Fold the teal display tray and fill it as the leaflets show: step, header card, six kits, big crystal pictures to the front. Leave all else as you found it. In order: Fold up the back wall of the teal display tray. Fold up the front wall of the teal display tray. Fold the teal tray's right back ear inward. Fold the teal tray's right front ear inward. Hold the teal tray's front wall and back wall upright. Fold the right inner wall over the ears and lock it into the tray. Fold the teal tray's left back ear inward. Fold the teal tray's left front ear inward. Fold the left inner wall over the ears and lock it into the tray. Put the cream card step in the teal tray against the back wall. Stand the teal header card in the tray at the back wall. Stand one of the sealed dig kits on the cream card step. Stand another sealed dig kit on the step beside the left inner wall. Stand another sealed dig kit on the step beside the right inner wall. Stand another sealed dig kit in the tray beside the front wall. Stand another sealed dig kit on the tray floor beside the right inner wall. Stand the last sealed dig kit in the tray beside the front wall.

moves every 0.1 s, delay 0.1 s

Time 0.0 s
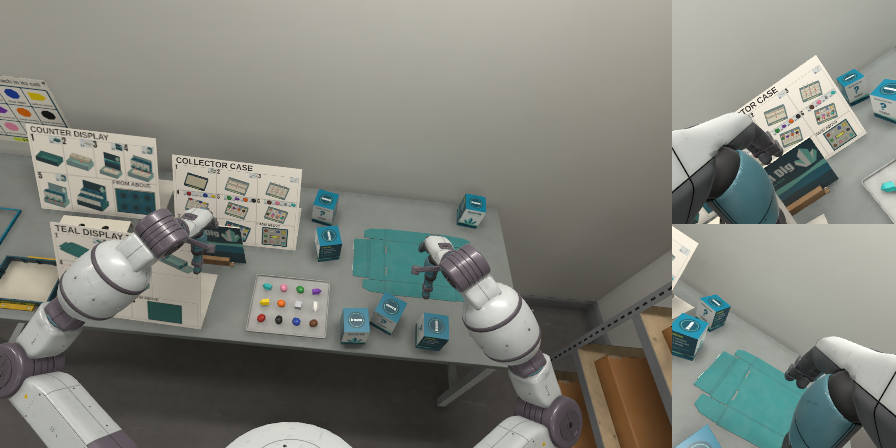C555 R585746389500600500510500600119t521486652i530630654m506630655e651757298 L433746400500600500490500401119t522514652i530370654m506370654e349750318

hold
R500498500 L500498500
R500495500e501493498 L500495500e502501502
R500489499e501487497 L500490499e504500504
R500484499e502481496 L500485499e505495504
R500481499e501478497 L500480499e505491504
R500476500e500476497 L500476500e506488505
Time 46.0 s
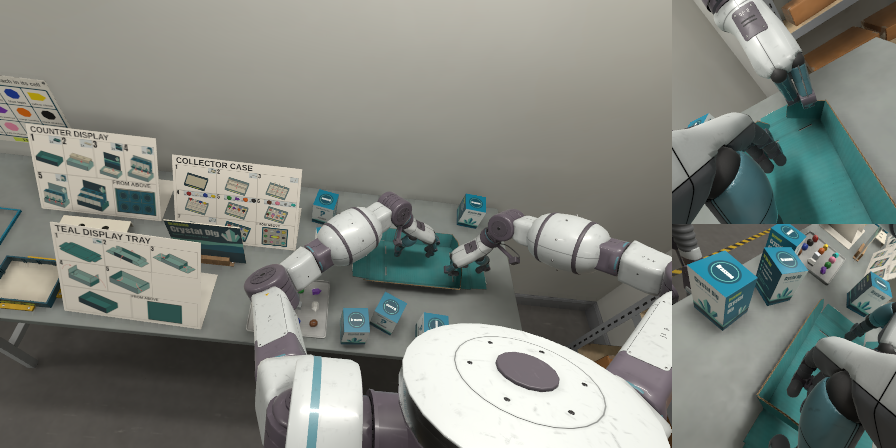C555 R637793415534594501406534498032t524522637i524594639m508554593e702676343 L594799435498600499401498486088t522496653i530388654m506387655e482746368

L496500503498472502500
R495504504499500503500 L495502501498472502500
R479505520499502510500 L495502501498472503500
R463508537499504518500 L494502502497472503500
R454510546499506522500e477537520 L494504503497472503500
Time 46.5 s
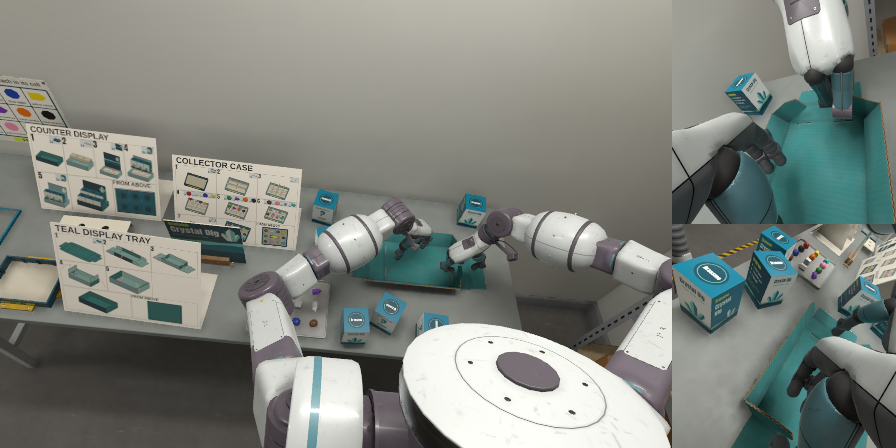C555 R632794421526597500403526499032t524522637i524594639m508554593e701679344 L592797437496600493420492441087t522496653i530388654m506388655e478750364

R457518543500506521500e475541518 L493505504497472503500
R469532532501504515500e476542514 L494503503498472503500
R482544517501502508500e478541509 L494502502498473503500
R493545505e484533505 L494504501498473503500
R498534501e490523502 L494503503498472503500
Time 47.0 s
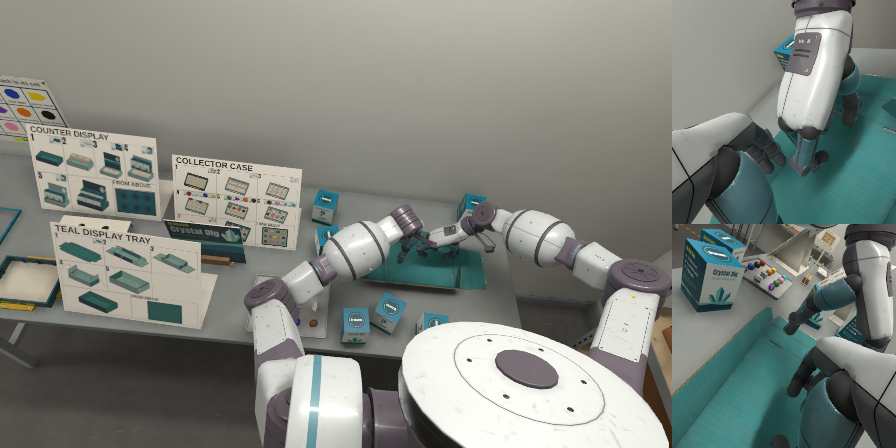C555 R615807437500600499400501506032t524522637i524594639m508554593e689698353 L588798439497599486457486411087t522496653i530388654m506388655e482754361

R501525500e494515500 L494503503498472503500i500500501
R500520499e495512500 L494505502497476503500
R500514499e497508500 L496504501498486503500
R500509499500500500500i500501500e498505500 L499502500499495502500
R501509499e498505500
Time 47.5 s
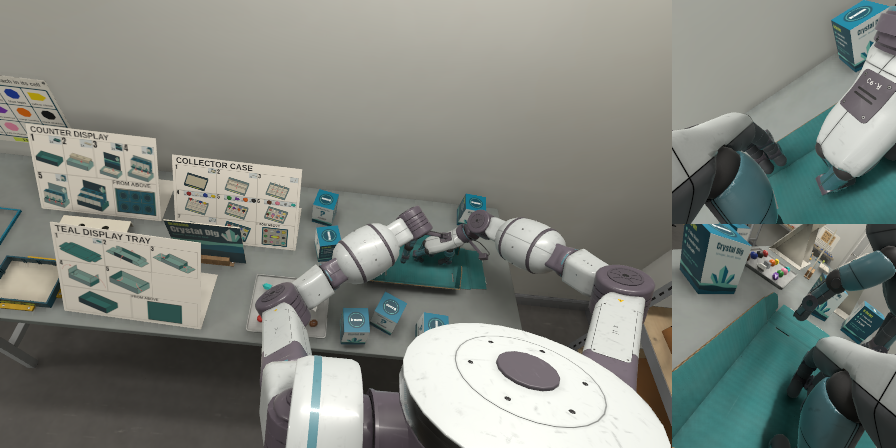C555 R615816438500600500400500506031t524522636i524593638m508554593e686706354 L586798440499598483494482402087t522496653i530388655m506388655e489757360

Re498504500
Ri499502502
Rt500499501
hold
hold
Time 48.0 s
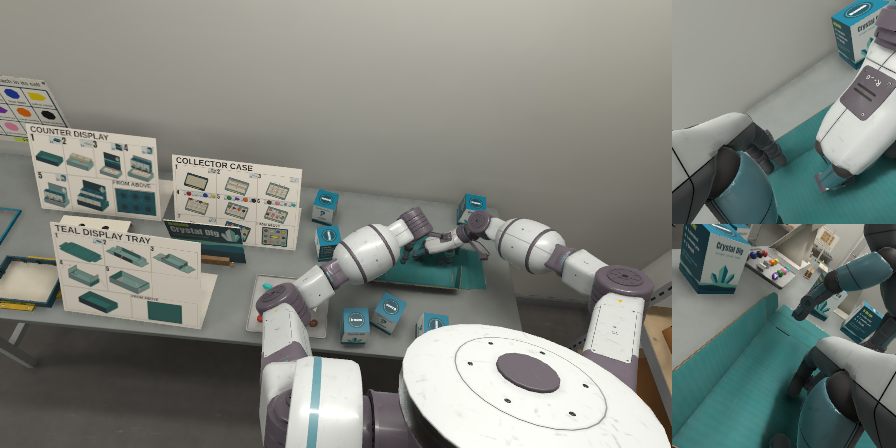C555 R615816438499600500400499506031t523522636i524594637m508554593e685706354 L586799440498598482494482402087t522496653i530388655m506388655e490757360

hold
L501501502
Ri499503503
R501509499t501499502
hold
R501509499i499504503
Rt501498501
Lt500503500i500495498m500499499
Lt500517498i500481494m500489497
Ri499505503 Lt498532491i500470488m500471490
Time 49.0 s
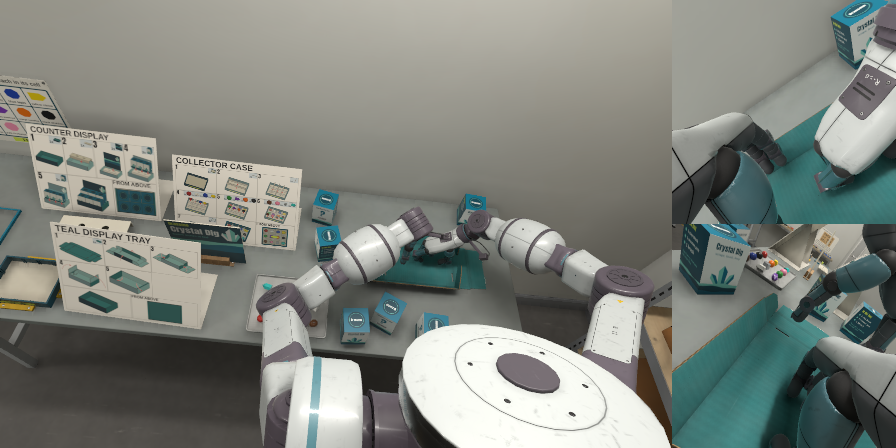C555 R615816438499600500400499506031t524522637i524593638m508554593e685706354 L586799440498598482494482402088t522496653i530387655m506388654e490757360

Lt500540482i500464482m500461483
Lt500530482i500470482m500465481
Lt499517485i500482487
Lt500506492m500491493
Ri499506502 Lt500503496
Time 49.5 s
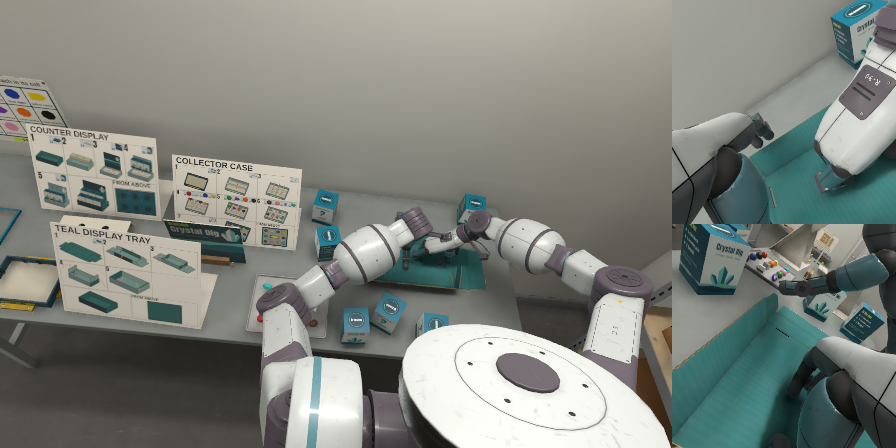C555 R615816438499600500400499506031t524522637i524594638m508554593e685706354 L586799440498598482494482402119t521542634i530342633m506343634e490757360

Rt501497501
Li505502504m501505507
Ri499506503 Li506497500
Li505496498m501505507
Li502493496m500501504
